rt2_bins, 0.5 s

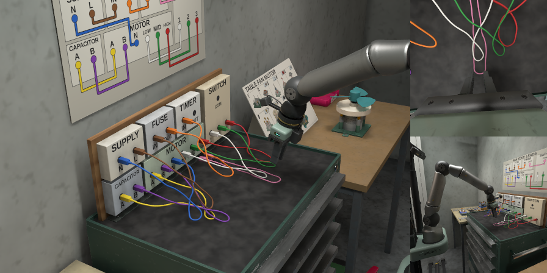R 524 -123 1041, 26 -2 -97, -7 -100 0, 22. Camera -6 1069 1732, 49 -76 -43, -85 -53 -3

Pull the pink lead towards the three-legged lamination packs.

0 131 137 98 128 128 128 223
